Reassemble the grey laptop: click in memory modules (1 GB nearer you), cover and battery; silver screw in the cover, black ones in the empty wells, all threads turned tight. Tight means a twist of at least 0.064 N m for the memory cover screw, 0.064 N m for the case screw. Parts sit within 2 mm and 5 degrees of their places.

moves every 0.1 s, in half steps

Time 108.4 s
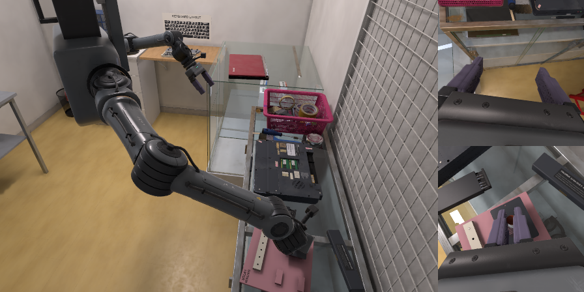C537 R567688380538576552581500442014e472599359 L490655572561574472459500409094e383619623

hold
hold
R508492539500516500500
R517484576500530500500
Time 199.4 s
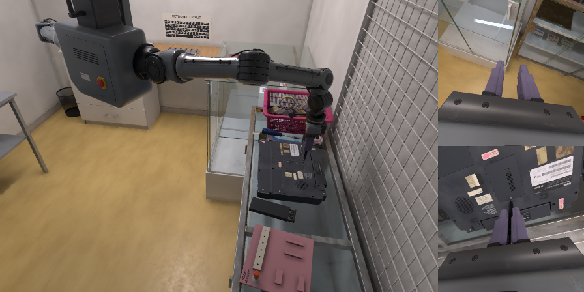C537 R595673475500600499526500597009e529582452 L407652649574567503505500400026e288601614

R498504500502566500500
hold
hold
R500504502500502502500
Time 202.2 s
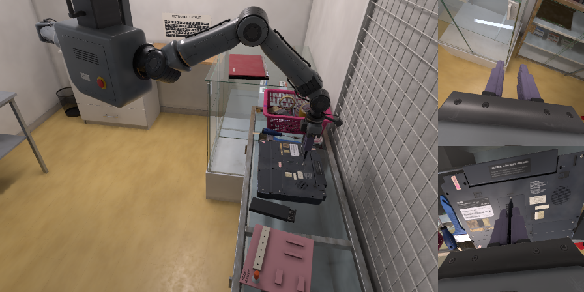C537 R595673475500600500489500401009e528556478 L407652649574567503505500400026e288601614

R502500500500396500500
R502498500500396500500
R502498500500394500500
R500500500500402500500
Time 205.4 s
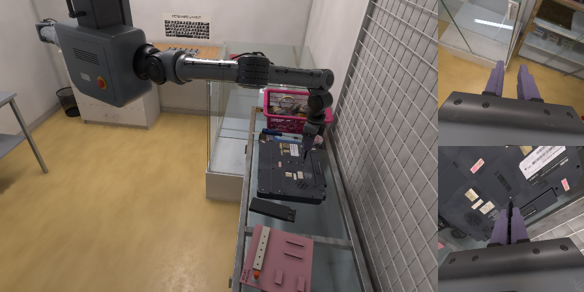C537 R595673475501600500559500580009e528583451 L407652649574567503504500400026e288601614

hold
hold
R496500501
R498496500500494500500
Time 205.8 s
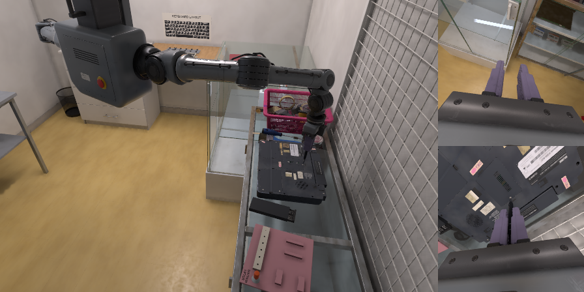C537 R595673474500600500561500579009e528583451 L407652649574567503505500400026e288601614

R500496502500456500500e499478506
R500496502500414500500
R500498500500394500500
R500500500500392500500
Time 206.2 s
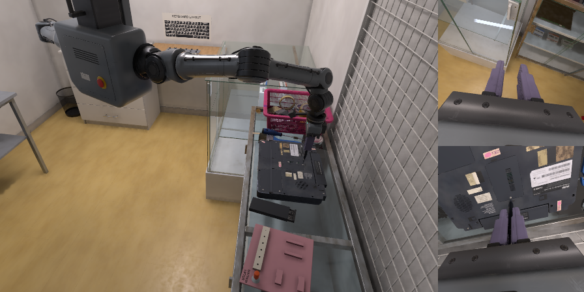C537 R595673475500600500510500599009e528578453 L407652649574567503504500400026e288601614

R500500500500392500500
R499500502500400500500e501466520
R498504500500438500500
R498508500500484500500
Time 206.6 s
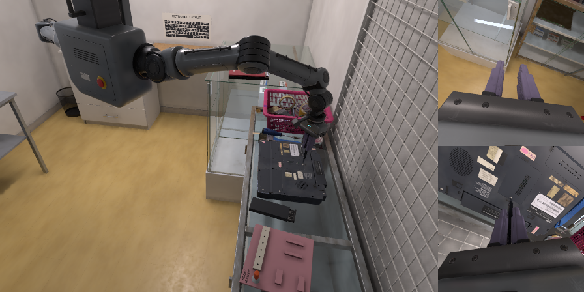C537 R595673475500600500445500584009e528572456 L407652649574567503505500400026e288600614

R498508500500532500500
R498506500500566500500
R498506499500582500500
R498506499500586500500
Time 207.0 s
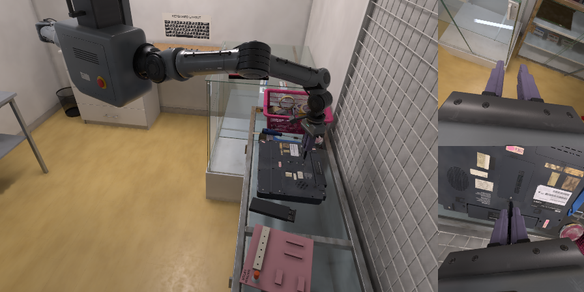C537 R595673475500600500481500598009e528576454 L407652649574567503504500400026e288600614

R498506500500584500500
R498506500500584500500e500524490
R498506499502586500500
R498506499502580501500
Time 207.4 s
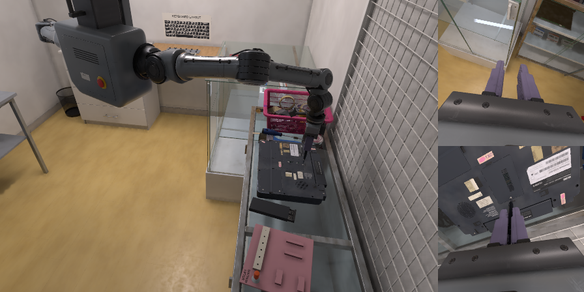C537 R595673475501600500543500590009e528581451 L407652649574567503505500400026e288601614

R498506500500550502500
hold
hold
hold
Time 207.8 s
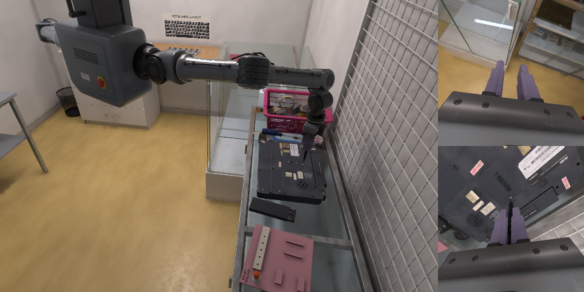C537 R595673475500600500561500580009e528583451 L407652649574567503505500400026e288601614

R498504500
R498500500
R500496500
R500494502500494500500
R502494501500456500500
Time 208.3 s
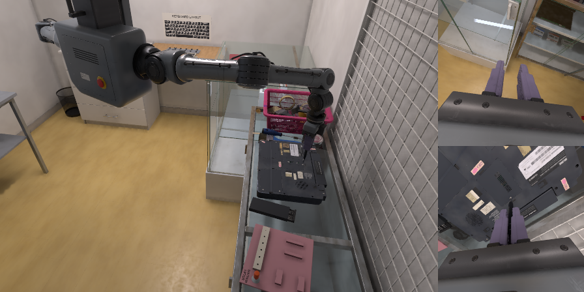C537 R595673475500600500559500580009e528583451 L407652649574567503505500400026e288601614

R500496500500414500500e501468512
R500498500500396500500
R500498500500392500500
R500498500500392500500
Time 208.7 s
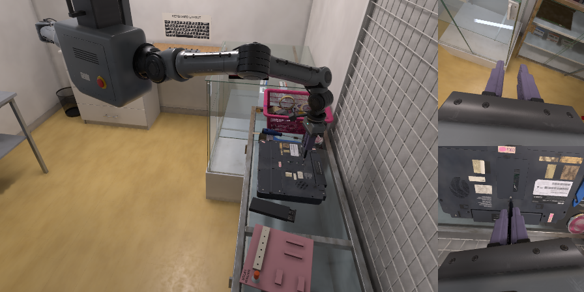C537 R595672475500600500479500598009e528576454 L407652649574567503504500400026e288600614

R497494497500398500500e496460515
R483482473500426500500e481448497
R466472445500456500500e464444470
R455478425500466500500e457450457
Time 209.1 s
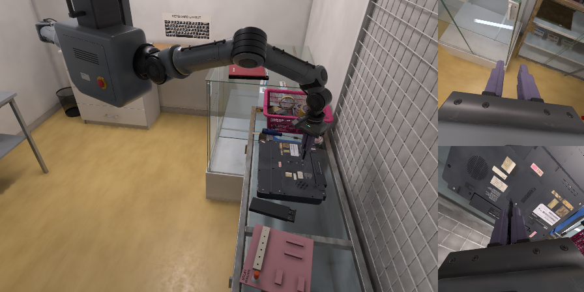C537 R590668467500600500434500575009e524566452 L407652649574567503504500400026e288601614

R449492418500466500500e455456460
R446500414500466502500e457460467
R446502412500464502500e460462473
R448500414500464500500
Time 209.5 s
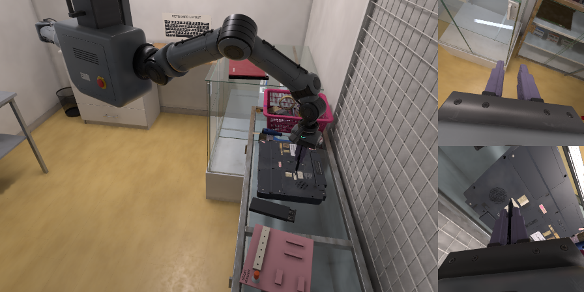C537 R580668450500600500418499557009e515556445 L407652649574567503504500400026e288601614

R448500414498464500500
R448500414498464500500
R449500416500464500500
R449500416500464500500
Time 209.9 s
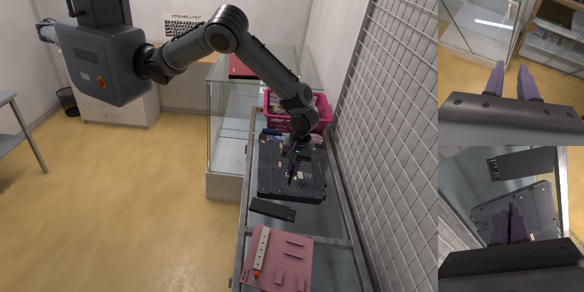C537 R569668431500600500405500532009e507550440 L407652649574567503504500400026e288600614

R447500416500464500500
R449498416500464500500e481482498
R449500418500464500500e488486501
R452504421500466500500e490496494
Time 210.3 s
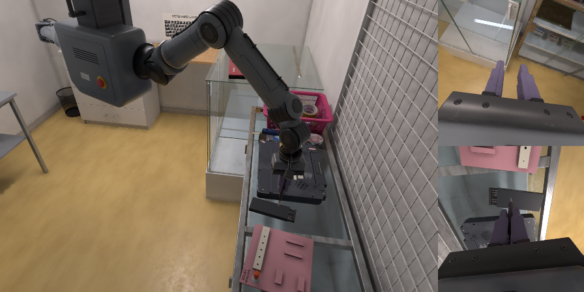C537 R556668410500600500400500501009e502547439 L407652649574567503504500400026e288600614

R456508428500470500500
R465512441498476500500
R472516453498480500500
R474520459500482500500
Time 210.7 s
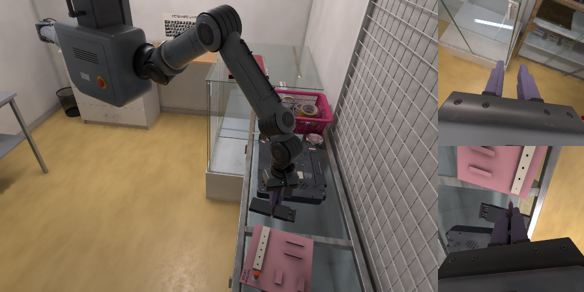C537 R548671397500600500402500482009e502548436 L407652649574567503504500400026e288600614

R475520459500482498500
R475520459500482498500
R477520464500484500500
R487512479
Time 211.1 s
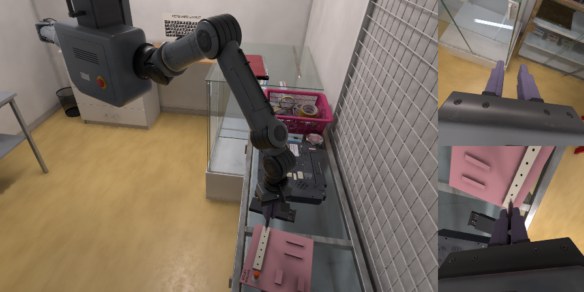C537 R543675389500600500404500471009e502552433 L407652649574567503504500400026e288600614

hold
hold
hold
hold
R500508498
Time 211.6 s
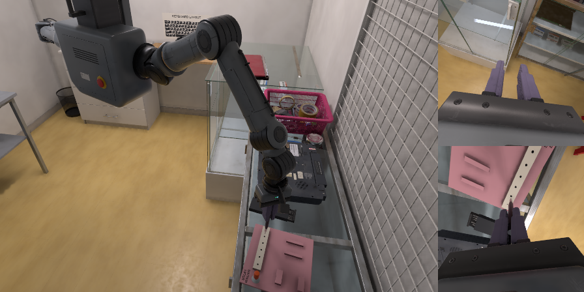C537 R543676389500600500404500470009e502553433 L407652649574567503505500400026e288600614

R500514498500498500500
R500514500
R500510500
hold
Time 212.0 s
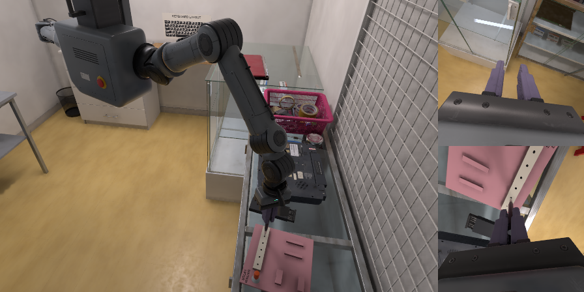C537 R543678388500600500405500469009e502555432 L407652649574567503505500400026e288600614

hold
R500494500
R503484505500498500500
R519470535500488500500
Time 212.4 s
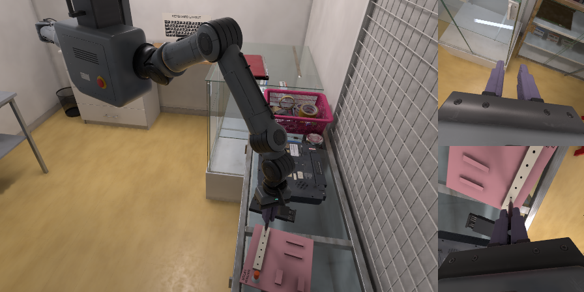C537 R543677389500600500405500469009e502554433 L407652649574567503504500400026e288600614

R535460566500474500500
R545460582500468502500
R546468586500466502500
R548482587500464500500
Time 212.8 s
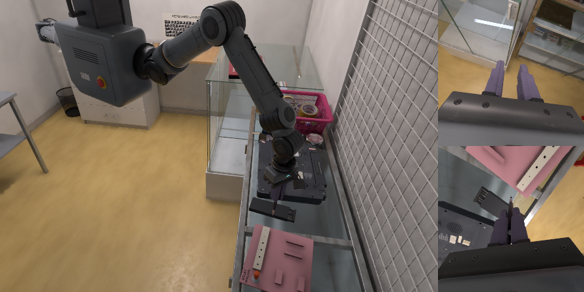C537 R551669403500600500413500451009e505546442 L407652649574567503505500400026e288600614

R549494589502464500500
R549498591502464500500
R549498589500464500500
R549500589500464500500
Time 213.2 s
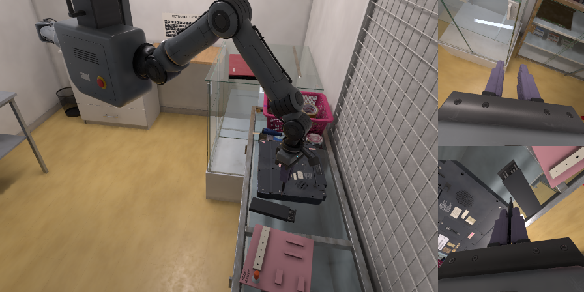C537 R563668426500600500432500427009e510544451 L407652649574567503505500400026e288600614

R549500591502464500500
R549500589500464500500
R550500589500464500500e528506549
R551500590500464500500
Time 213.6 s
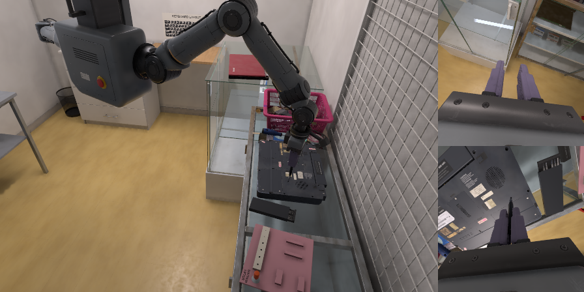C537 R573668446500600500455500411009e516545460 L407652649574567503505500400026e288601614

R549500591502464500500
R549500591501464498500
R549500589500464498500
R549500589500464500500
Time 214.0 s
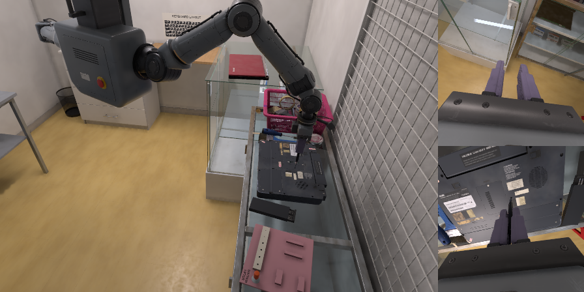C537 R583668464500600500479500402009e522548471 L407652649574567503505500400026e288601614

R549500591500464500500
R549500591500464500500
R551498590502464500500
R549498589502464500500
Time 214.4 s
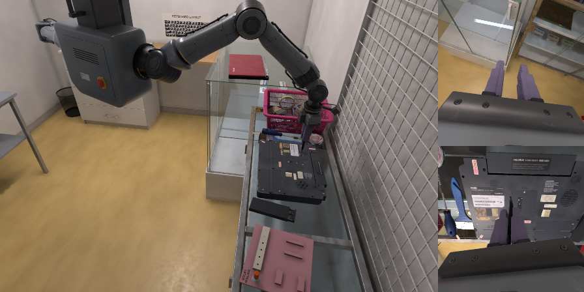C537 R595668487500600500510500401009e527553483 L407652649574567503505500400026e288601614

R548500587500464498500
R545500584500466498500
R542500578500468500500
R536500563500474500500
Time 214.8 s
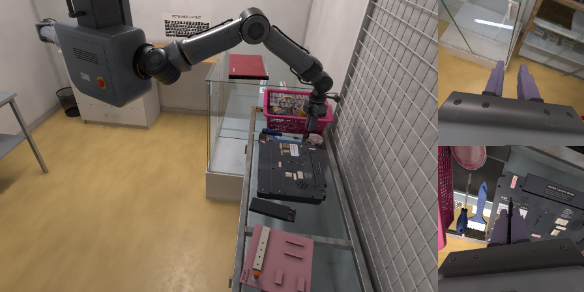C537 R604668503500600500533500406009e531561496 L407652649574567503505500400026e288601614

R526502547502484500500
R512500526502492500500
R504500507
hold
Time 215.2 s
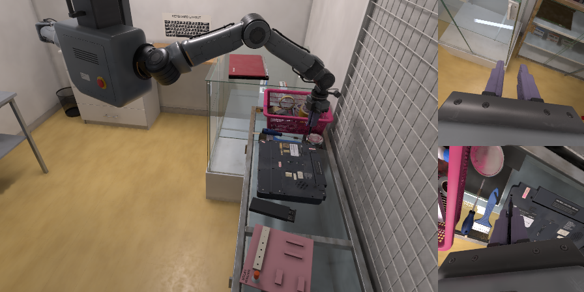C537 R608668512500600500544500410009e532566499 L407652649574567503504500400026e288601614

hold
hold
hold
hold
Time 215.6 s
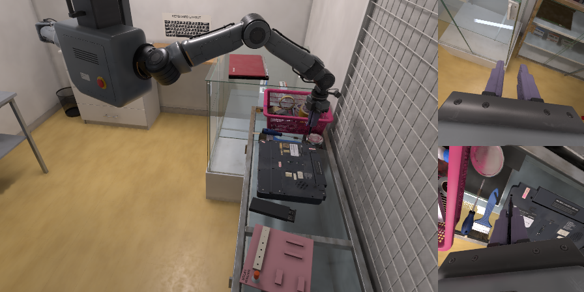C537 R609668512500600500544500410009e532565499 L407652649574567503504500400026e288601614

R501498498
hold
hold
hold
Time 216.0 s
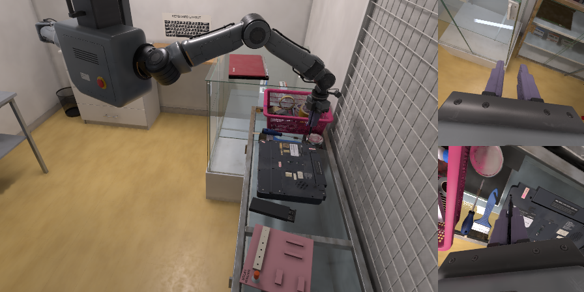C537 R609668512500600500544500410009e532565499 L407652649574567503505500400026e288601614

hold
hold
hold
hold
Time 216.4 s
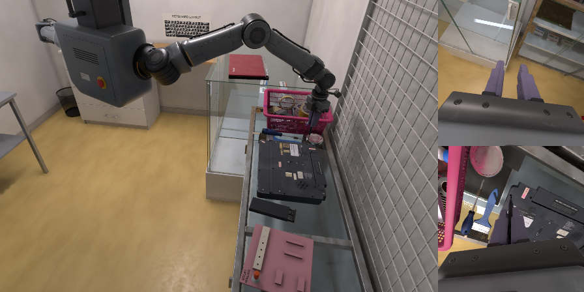C537 R609668512500600500544500410009e532565499 L407652649574567503505500400026e288601614

R500510500
R498520500
R498520500
R500516500
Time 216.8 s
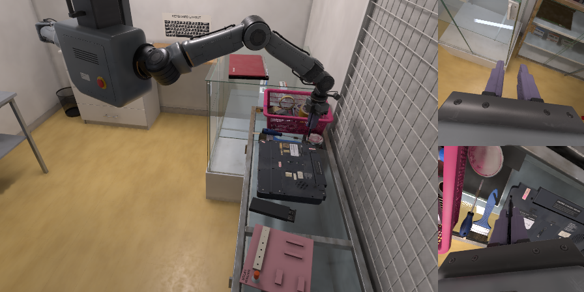C537 R608671512500600500544500410009e533567499 L407652649574567503505500400026e288601614

R502510501
R502506501
R504502501
R504502501
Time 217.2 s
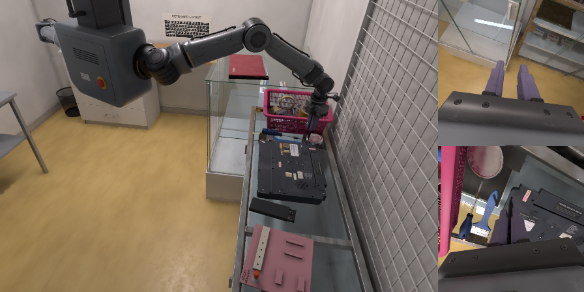C537 R609673512500600500544500410009e534569500 L407652649574567503505500400026e288601614

hold
R502500500
hold
hold
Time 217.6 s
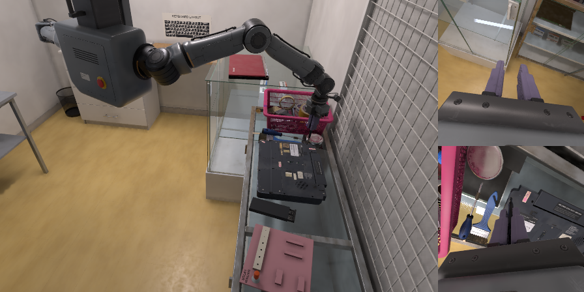C537 R610673512500600500544500410009e534570500 L407652649574567503504500400026e288601614

hold
hold
hold
R500502500
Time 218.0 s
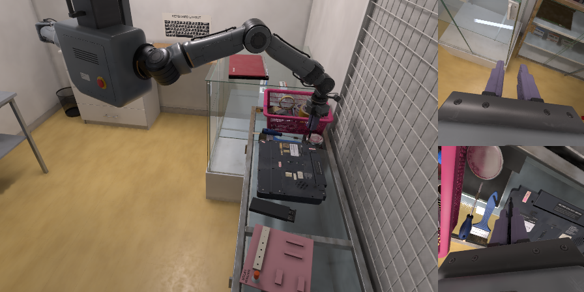C537 R610673512500600500544500410009e534570500 L407652649574567503505500400026e288601614

R498502500
R498502500
hold
R498500499
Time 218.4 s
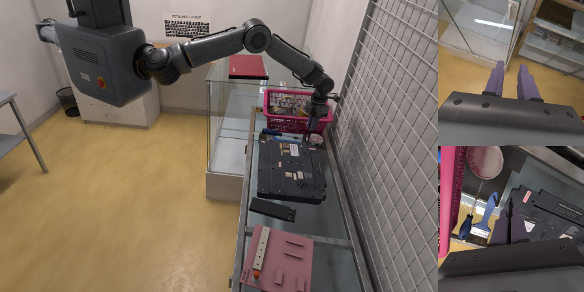C537 R609673512500600500544500410009e534570500 L407652649574567503505500400026e288601614

R497500497
R497500497
hold
R498498499
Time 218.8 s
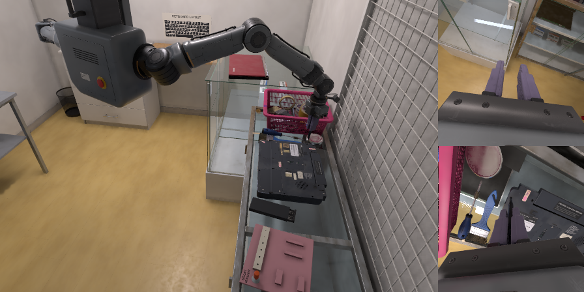C537 R609673512500600500544500410009e534569499 L407652649574567503504500400026e288601614

R495496497
R495496497
hold
hold
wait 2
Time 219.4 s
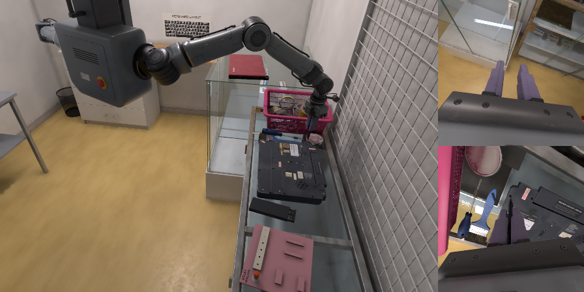C537 R608673511500600500544500410009e533568499 L407652649574567503505500400026e288601614

R502502501
hold
R502502501
R505502503
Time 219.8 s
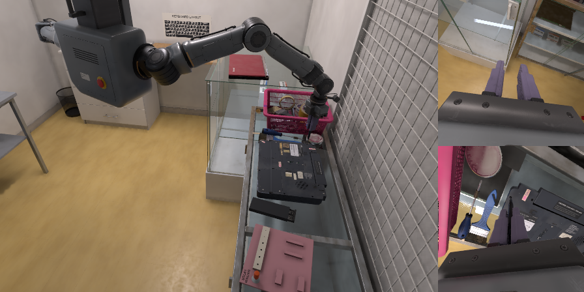C537 R609673511500600500544500410009e533568499 L407652649574567503505500400026e288601614

R502504501
R500506500
hold
hold
hold
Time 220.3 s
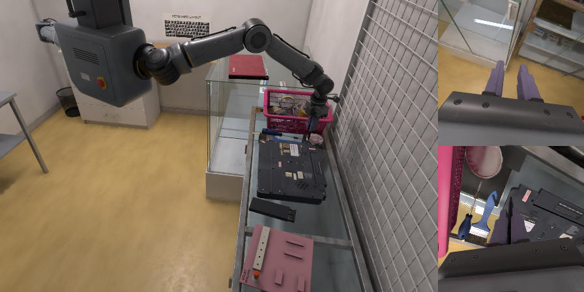C537 R609674512500600500544500410009e534569500 L407652649574567503504500400026e288601614

R498502500500546500500
R498504500500590500500
R498504500500604500500
R498504500500608500500
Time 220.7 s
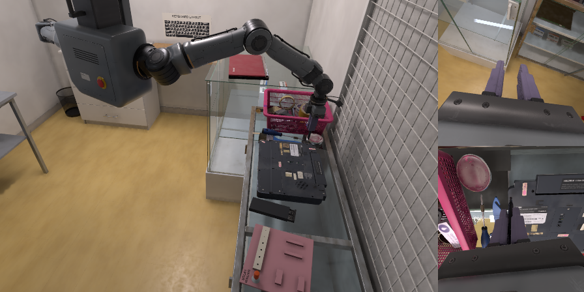C537 R609674512500600500491500400009e534570497 L407652649574567503505500400026e288601614

R500504500500608500500
R500504500500608500500
R500504500500608500500
R500504500500608500500
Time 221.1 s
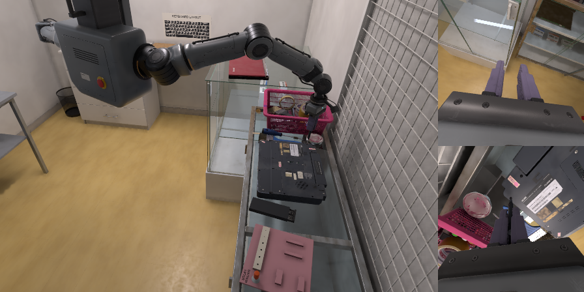C537 R609674512500600500421500439009e535574494 L407652649574567503505500400026e288601614

R500504500500608500500
R500504500502608500500
R500504498502606500500
R500504498500606500500
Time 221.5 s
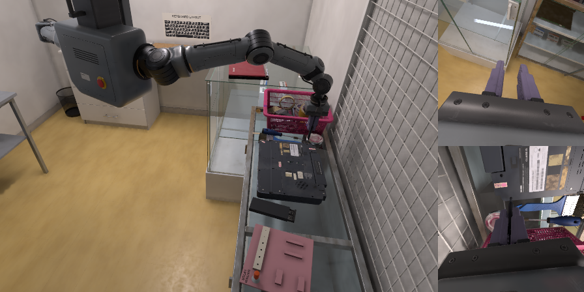C537 R609674512500600500401500516009e537578492 L407652649574567503504500400026e288601614

R500504500500608500500e502508500
R500504500500608500500
R500504498500608500500e500500500
R500504498500600500500
